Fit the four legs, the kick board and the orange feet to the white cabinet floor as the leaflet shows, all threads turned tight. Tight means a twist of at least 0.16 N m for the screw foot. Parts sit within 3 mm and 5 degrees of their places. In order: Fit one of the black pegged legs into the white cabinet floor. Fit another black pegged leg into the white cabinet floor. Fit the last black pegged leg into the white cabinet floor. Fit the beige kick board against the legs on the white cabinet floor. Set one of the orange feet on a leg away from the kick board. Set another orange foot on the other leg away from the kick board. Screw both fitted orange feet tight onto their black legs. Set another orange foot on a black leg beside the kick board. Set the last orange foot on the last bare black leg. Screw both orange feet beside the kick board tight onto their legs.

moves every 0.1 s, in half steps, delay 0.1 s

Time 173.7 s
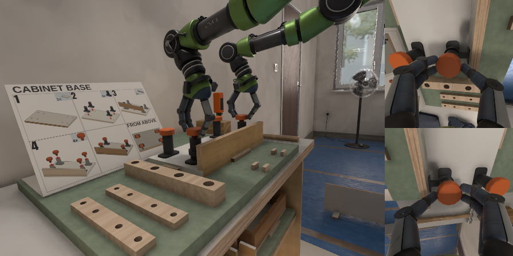C511 R547531455491599511431486571041t500471644i512529646m488530647e610450417 L500531400493599513549515414042t500530645i512471646m488471646e552451346

R500502497497644503500 L497502497499644501500
R499502499499644504500 L499502499499646501500
R499502499500644503500 L499502499499646501500
R497502500500644503500 L500502500500646503500
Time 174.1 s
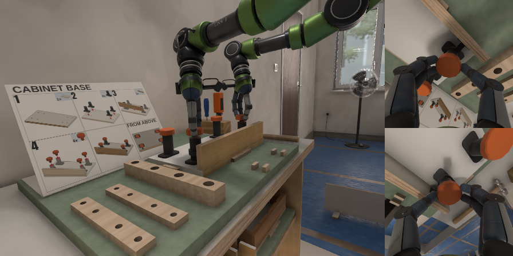C511 R546531455501599515502485599041t500471644i512529646m488529647e616457415 L499531400504599514473515405042t500530645i512471646m488471646e557457344

R499502501499644504500 L499502501500644503500
R499502501499644504500 L500502503500644503500
R500502503500644503500 L500502503500644503500
R500502503500644503500 L503502503500644503500
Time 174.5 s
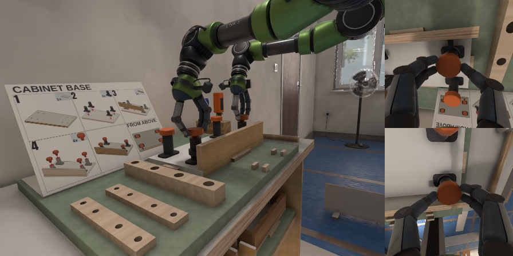C511 R546531456512599509572485567041t500471644i512529646m488529647e623464411 L499531400513599507413515453042t500530645i512471646m488471646e563464338

R500502503503644503500 L503502503501644501500
R500502503503640503500 L503502503501640501500
R500502503503622503500 L501502501503622503500
R500502503503596503500 L501502501503596503500
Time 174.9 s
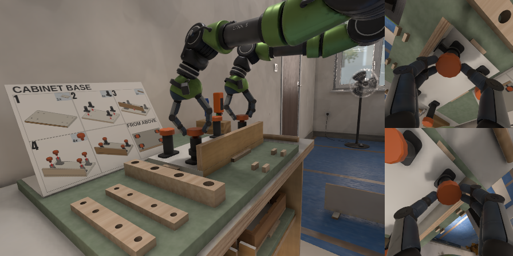C511 R546531456515599499599485496041t500471644i512529646m488529647e627468407 L499531401514599495405515528042t500530645i512471646m488471646e565469332

R501500501503560503500 L503500500501562501500
R501500501501532501500
hold
hold
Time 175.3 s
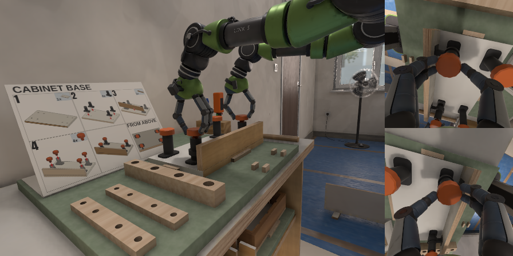C511 R546531456513599494592486463041t500471644i512529646m488529647e627469405 L499531401511599491420514559042t500530645i512471646m488471646e566469331

hold
R501500499 L503500500
R501500499501498501500t500508499i500494499m500492499 Lt500492499i500507499m500507499
R501500499501496501500t500501500i500499500m500499500 L503500500500498500500t500499500i500501500m500501500
R501500499500486500500t500499500i500501500m500501500 L501500499500488500500t500501500i500499500m500499500
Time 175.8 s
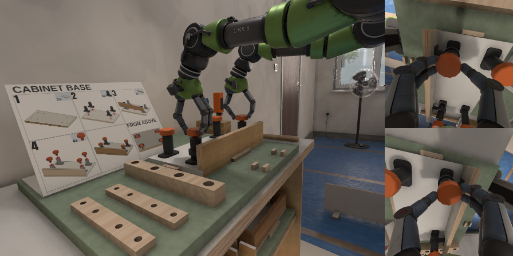C511 R546531456513599494591486462042t500470645i512529646m488530647e628469405 L499531401511599491421514559042t500530645i512471647m488471647e566469331

R501500499500470500500t500497500i500503500m500503500 L501500499500470500500t500503500i500497500m500497500
R503500497500442500500t500497500i500504500m500504500 L500500497500442500500t500503500i500496500m500496500
R503500497500408500500t500497500 L500498497500408500500t500503500
R501498496500382500500 L501496496501382501500i500497500m500497500
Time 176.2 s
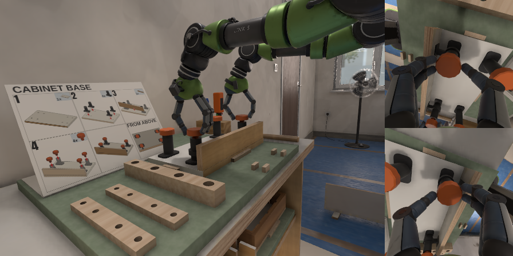C511 R546532456514599497597486481049t500467645i512533647m488533647e627469406 L499532401513599494411514542049t500533645i512468647m488467647e566469332

R501496496499366501500m500502500 L501494496501368501500t500502500
R501496496499360501500t500498500i500501500 L500496494500362503500
R501496496499358501500 L498496496499360501500
R501498496499358501500i500501500 L501498496499358501500
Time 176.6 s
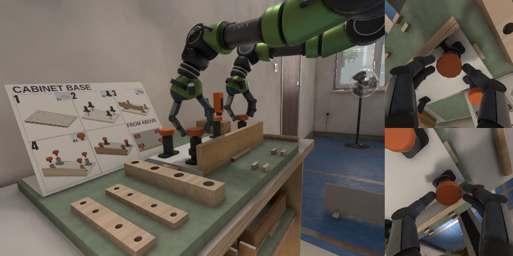C511 R546532456513599508585485551052t500465645i512534646m488535647e624465411 L499531400514599504405515473053t500535645i512466647m488465647e564465337

R501498496499360501500t500499501 L501498496499358501500
R503498494496360502500 L503498494499358501500
R504496496497360500500 L504496496499360501500
R506496497497358500500 L505496494499360499500
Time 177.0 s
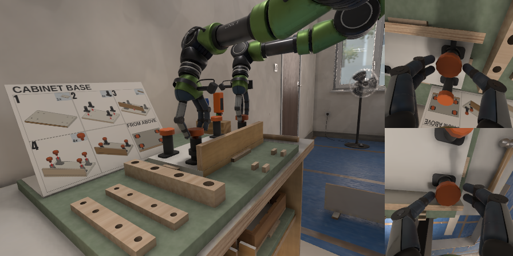C511 R546532456503599514524485596054t500464646i512534646m488535647e617458415 L499532400506599513453515413053t500536645i512466647m488465647e559458343

R506496497499358499500 L504496496499360499500
R507496495499358499500 L504496496499358499500
R507496495499360499500 L504496496499358499500
R506496497499360499500 L507496495499358499500
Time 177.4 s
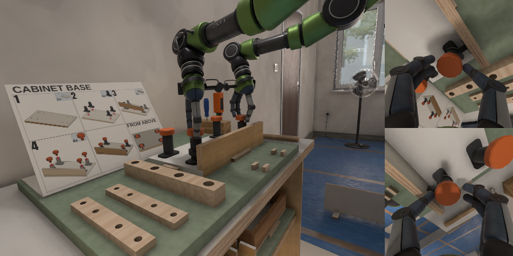C511 R547532456492599513449485584054t500464646i512534646m488535647e611451417 L500532401495599514528515405053t500536645i512466647m488465647e553452346

R506496497499360499500 L507496495499360499500
R506496497500358497500 L506496497500360500500
R506496500501358499500 L506496497500360500500
R506496500501358499500 L506498500501358499500
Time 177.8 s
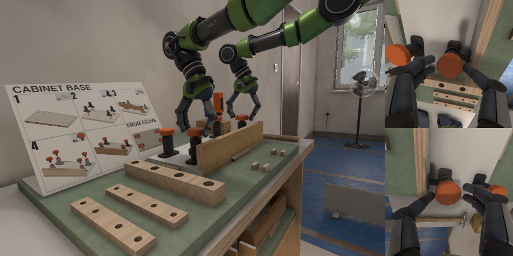C511 R546532456486599503404485524054t500464646i512534646m488535647e609451414 L500532401487599507587515453053t500536645i512466647m488465647e551452344

R506496500501358499500 L504496498501358499500
R504496501501360499500 L506498500501358499500
R503498500501360499500 L504498501501358499500
R503498500501360499500 L503498500503358500500
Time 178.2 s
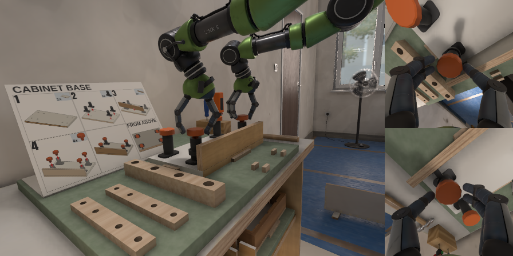C511 R546531456487599492416485448054t500464646i512534646m488535647e614458409 L500531401485599495595515529053t500536645i512466647m488465647e553459338

R501498501501358499500 L501498501503358500500
R501498501503358500500 L501498501503360500500
R500498500503358500500 L501498501503360500500
R500498500501360501500 L500498500503360500500
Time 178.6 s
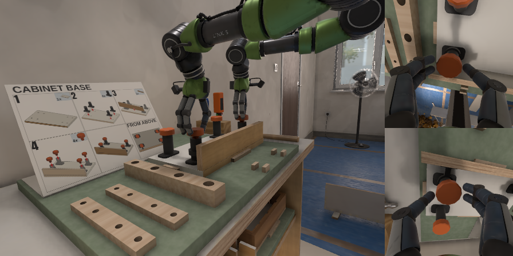C511 R546531456497599485477485404054t500464646i512534646m488535647e620465405 L500531401493599487546515587053t500536645i512466647m488465647e559465332

R500498500501360501500 L500498500501360501500
R500498500501370501500 L500498500503368503500
R500498500503386503500 L500498500503386503500
R500498500503414503500 L501498501503416503500
